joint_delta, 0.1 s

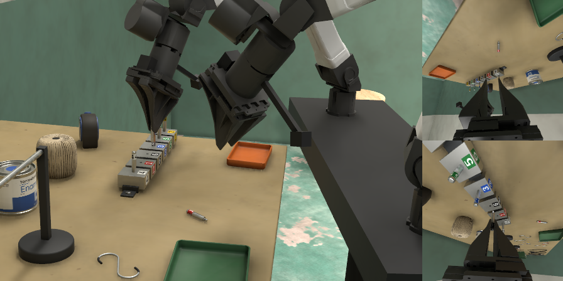R joints 28 34 83 35 79 -19, 485 -54 88, 32 38 -87, -76 65 0, 7. L joints 16 -11 128 28 72 -24, 356 177 140, 44 -45 -78, 71 70 0, 24. Camera 419 1121 461, -4 -95 -32, -100 2 4

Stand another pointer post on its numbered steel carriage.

R498517496492499494493
